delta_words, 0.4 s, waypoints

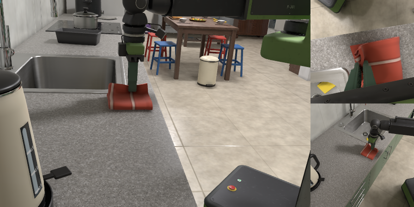R -53 309 938, 0 100 4, 20 4 -98, 8. Camera 1261, 2 36 93, 100 -6 0

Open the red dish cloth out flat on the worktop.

R left 2 away 10 ccw 1 open 38
